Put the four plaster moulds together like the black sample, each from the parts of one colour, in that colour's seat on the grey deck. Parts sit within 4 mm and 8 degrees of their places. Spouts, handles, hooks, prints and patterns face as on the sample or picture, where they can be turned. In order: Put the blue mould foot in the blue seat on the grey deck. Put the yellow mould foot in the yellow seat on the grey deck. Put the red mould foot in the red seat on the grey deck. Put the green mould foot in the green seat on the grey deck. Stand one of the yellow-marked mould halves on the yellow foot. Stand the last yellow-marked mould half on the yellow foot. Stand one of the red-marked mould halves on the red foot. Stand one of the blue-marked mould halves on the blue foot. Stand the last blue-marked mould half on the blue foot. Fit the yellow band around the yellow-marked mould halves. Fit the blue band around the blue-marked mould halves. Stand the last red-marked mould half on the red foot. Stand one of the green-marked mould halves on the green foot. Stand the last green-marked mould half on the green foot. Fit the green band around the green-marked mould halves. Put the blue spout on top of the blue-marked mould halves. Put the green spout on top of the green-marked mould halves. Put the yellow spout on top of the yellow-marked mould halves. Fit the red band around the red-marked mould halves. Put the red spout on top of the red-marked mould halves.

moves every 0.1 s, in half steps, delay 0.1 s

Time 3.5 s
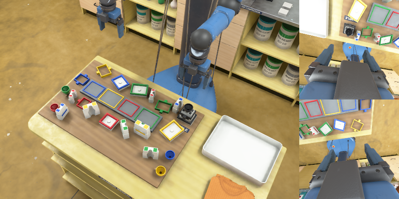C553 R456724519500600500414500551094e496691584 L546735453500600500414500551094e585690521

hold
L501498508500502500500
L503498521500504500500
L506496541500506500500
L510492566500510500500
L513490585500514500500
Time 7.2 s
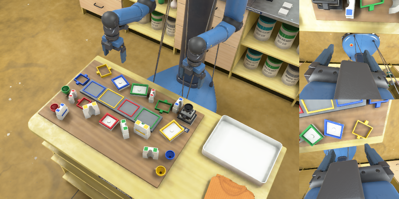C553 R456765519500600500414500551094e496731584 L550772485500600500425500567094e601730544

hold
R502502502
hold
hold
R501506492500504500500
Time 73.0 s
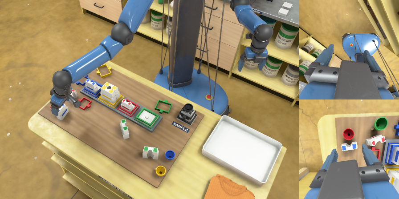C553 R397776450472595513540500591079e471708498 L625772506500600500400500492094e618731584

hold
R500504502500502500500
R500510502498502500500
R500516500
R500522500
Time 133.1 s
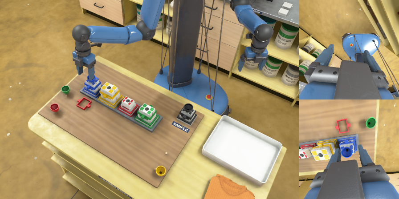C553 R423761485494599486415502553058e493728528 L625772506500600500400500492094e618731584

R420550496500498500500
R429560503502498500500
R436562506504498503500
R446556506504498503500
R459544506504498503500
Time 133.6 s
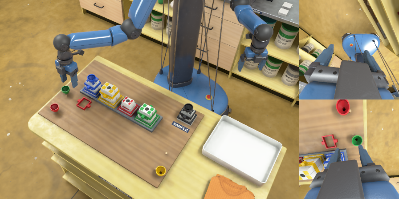C553 R401775483494599486415502552058e478722524 L625772506500600500400500492094e618731584

R471530506
R483518504
R494508501
hold
hold
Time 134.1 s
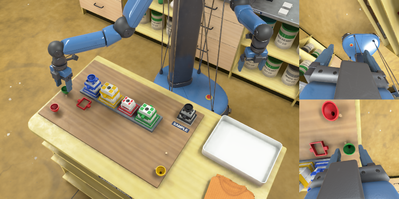C553 R394782484493599488414501551058e472719522 L625772506500600500400500492094e618731584

hold
R500504500502498500500
R502510500
R502514500
R500516502
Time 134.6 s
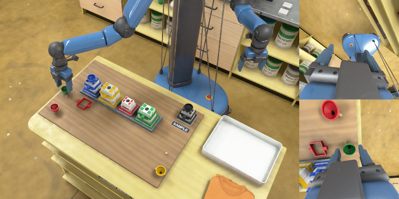C553 R394783484493599489414500551058e472719522 L625772506500600500400500492094e618731584

R500516502
R500516500500500500477
R500514500
R500508500
R500502500
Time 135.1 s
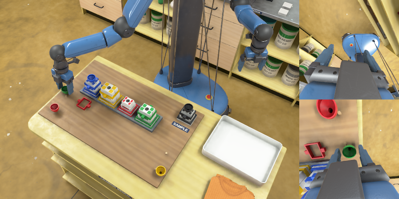C553 R394788484493599489414500550058e471718522 L625772506500600500400500492094e618731584

hold
hold
hold
R500500500500500500492
hold
hold
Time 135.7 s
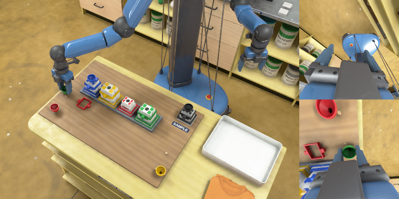C553 R394788484493599489414500550040e471718522 L625772506500600500400500492094e618731584

R500486500500500500505
R505470497
R524452487498500502500
R548440477
R570444464
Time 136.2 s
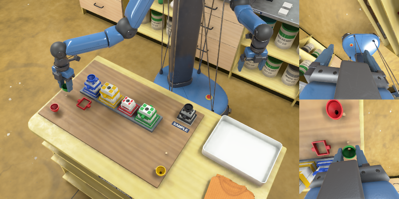C553 R398780482492599488414500551040e474720522 L625772506500600500400500492094e618731584

R584454456498500500500
R590464453
R592468451498500500500
R594470452496500499500
R594470452496500499500
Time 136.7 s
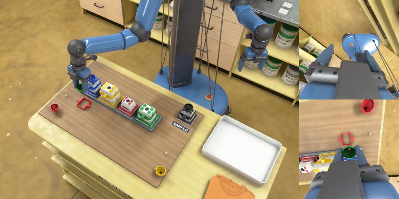C553 R422769471491599487414499551040e489726523 L625772506500600500400500492094e618731584

R594472452
R594474452498500500500
R596478456
R599482458498500500500
R601488461
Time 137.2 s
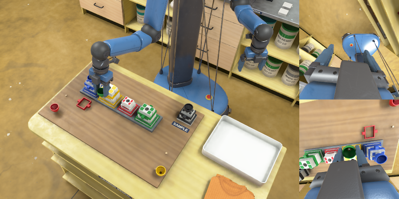C553 R448762458491598485414500551040e501730525 L625772506500600500400500492094e618731584

R602492465
R602494467500500498500
R602496465
R602500465500500498500
R600504467503500496500
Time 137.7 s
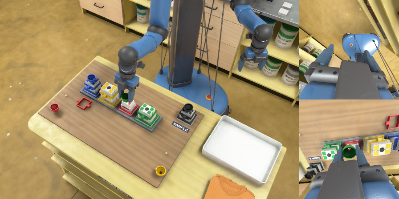C553 R477760449491598485414500551040e509731527 L625772506500600500400500492094e618731584

R587510473
R568514478502500498500
R547512485502500498500
R528508490
R513504496
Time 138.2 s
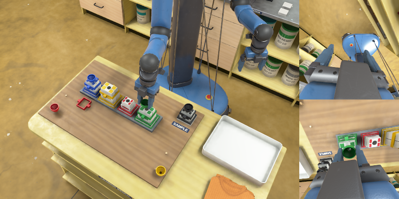C553 R496763443492599487414500551040e513731526 L625772506500600500400500492094e618731584

R504500499500500498500
hold
hold
R498504500502498500500
R498510502504498499500
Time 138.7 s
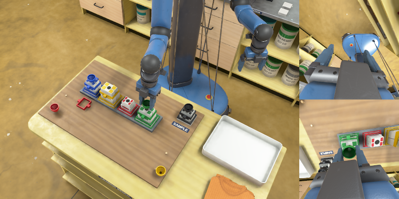C553 R497763443493599487414500551040e513731525 L625772506500600500400500492094e618731584

R498518502502500498500
R500520500
R500516500
R500510500
hold
